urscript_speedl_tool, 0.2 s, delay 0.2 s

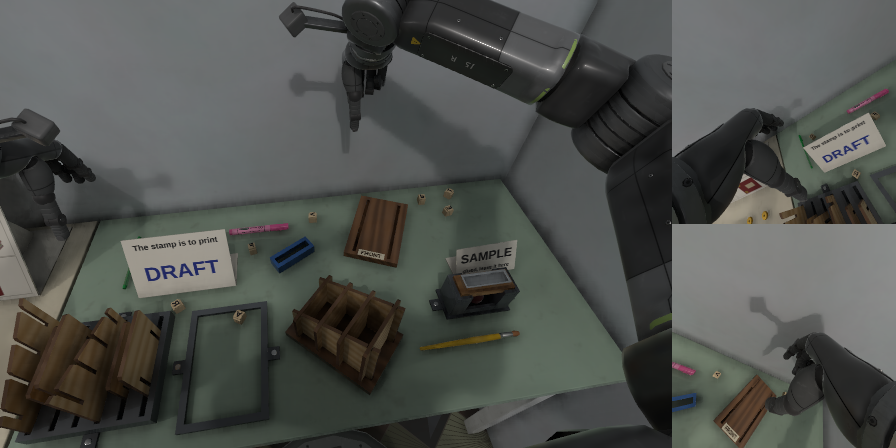R 31 313 532, 0 100 0, -3 0 100, 46, tips 15 5 125, 16 87 125, 6 44 75, -10 40 66, -21 39 60. L -386 351 341, 0 100 0, 21 0 -98, 96, tips 15 12 123, 21 -106 124, 4 -106 125, -13 -107 122, -28 -104 102. Base. Camera 633, 0 76 65, 100 0 0

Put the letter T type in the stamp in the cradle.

speedl(in_tool([-0.192, 0.079, 0.188, 0.00, -0.01, 0.55]), a=5) # right
rq_move(192) # right
set_thumb([0.000, 0.023, 0.001]) # right
set_index([0.000, -0.003, 0.001]) # right
set_middle([0.000, 0.000, 0.000]) # right
set_ring([0.000, 0.000, 0.000]) # right
set_little([0.000, 0.000, 0.000]) # right
speedl(in_tool([0.000, 0.000, 0.000, 0.00, 0.00, 0.00]), a=5) # left
rq_move(0) # left
set_thumb([0.000, 0.000, 0.000]) # left
set_index([0.000, 0.000, 0.000]) # left
set_middle([0.000, 0.000, 0.000]) # left
set_ring([0.000, 0.000, 0.000]) # left
set_little([0.000, 0.000, 0.000]) # left
set_base([0.000, 0.000, 0.00])
